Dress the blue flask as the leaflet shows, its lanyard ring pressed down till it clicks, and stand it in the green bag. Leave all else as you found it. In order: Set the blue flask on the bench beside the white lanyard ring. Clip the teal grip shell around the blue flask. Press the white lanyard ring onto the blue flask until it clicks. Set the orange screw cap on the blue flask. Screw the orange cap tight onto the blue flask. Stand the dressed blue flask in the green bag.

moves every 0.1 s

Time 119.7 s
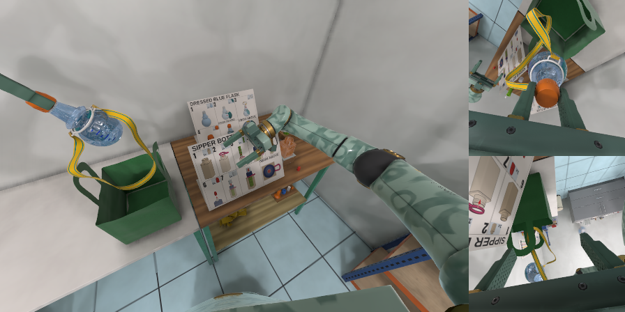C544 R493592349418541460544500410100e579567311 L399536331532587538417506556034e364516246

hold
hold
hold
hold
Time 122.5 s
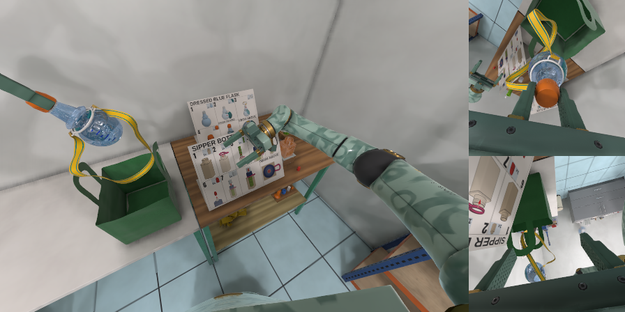C544 R493592349418541460544500410100e579567311 L399536331532587538417506556034e364516246

hold
hold
hold
hold
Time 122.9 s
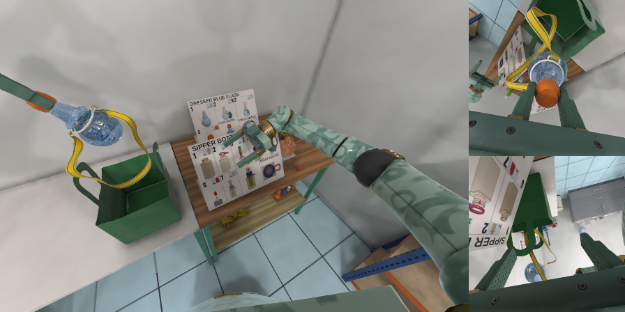C544 R493592349418541460544500410100e579567311 L399536331532587538417506556034e364516246

hold
hold
hold
hold
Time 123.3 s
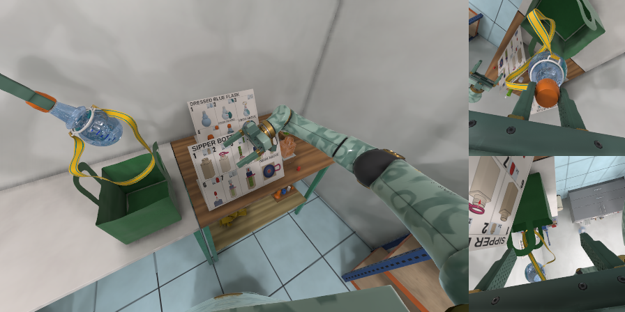C544 R493592349418541460544500410100e579567311 L399536331532587538417506556034e364516246

hold
hold
hold
hold
L502506500499500504500
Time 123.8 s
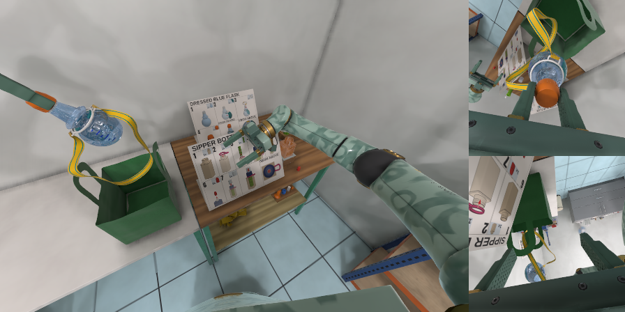C544 R493592349418541460544500410100e579567311 L399536331532587538417506556034e364516246

L505515501496499508500
L510527502493498515500
L514536502490498521500
L515542501489498523500e517483528
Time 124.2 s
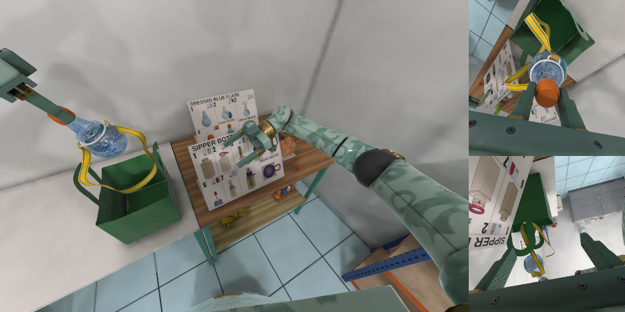C544 R493592349418541460544500410100e579567311 L402547332513595529416495554034e367513252

L514544501489498522500
L511545499492498516500
L507547498495499510500
L504548496498500505500
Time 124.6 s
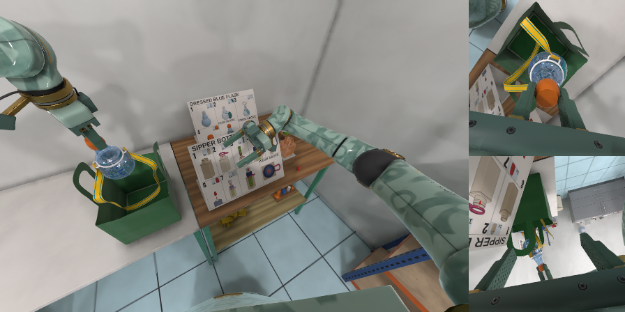C544 R493592349418541460544500410100e579567310 L407564332489598518417481553034e373511263

L502548495
L502549495
L502548496
L500545499500500499500
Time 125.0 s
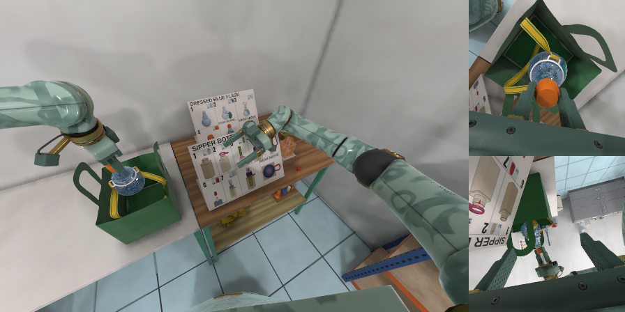C544 R493592349418541460544500410100e579567311 L408588331486598516418479553034e372520267

L498542504
L494535512500500499500e504514511
L490528519500500498500
L487525524499500498500
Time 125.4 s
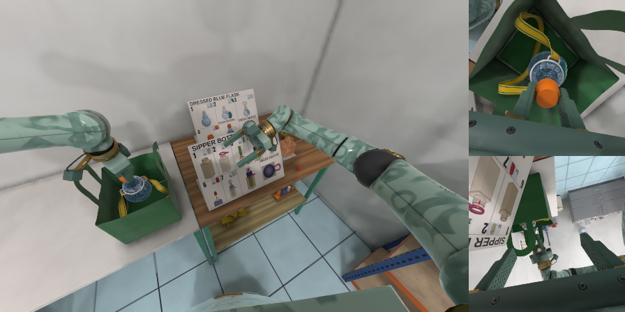C544 R493592349418541460544500410100e579567311 L406602335487598515418481553034e374526272

L486523526
L486523524498500498500
L487522522496500497500
L489522518494500495500
